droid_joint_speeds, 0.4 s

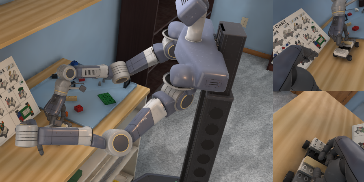R joints -5 57 -42 55 54 -74 -28, 559 92 56, -10 -3 -99, 39 92 -7, 9, tips 17 30 106, 18 64 108, 7 44 69, -10 42 60, -22 40 55. L joints 42 73 -38 33 90 -101 -67, 583 337 170, -11 -34 -94, -50 83 -24, 96, tips 15 12 123, 21 -106 124, 4 -106 125, -13 -107 122, -28 -104 102. Torso joints 488. Base. Camera 258 1388 1098, -1 -85 -53, -99 -5 11

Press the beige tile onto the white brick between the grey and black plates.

[0.01, 0.02, 0.01, 0.03, 0.00, -0.04, 0.02, 0.91, 0.000, 0.000, 0.000, 0.000, 0.000, 0.000, 0.000, -0.003, 0.008, 0.000, -0.005, 0.012, 0.000, -0.002, 0.004, 0.00, 0.00, 0.00, 0.00, 0.00, 0.00, 0.00, 0.00, 0.000, 0.000, 0.000, 0.000, 0.000, 0.000, 0.000, 0.000, 0.000, 0.000, 0.000, 0.000, 0.000, 0.000, 0.000, 0.000, 0.000, 0.000, 0.000]
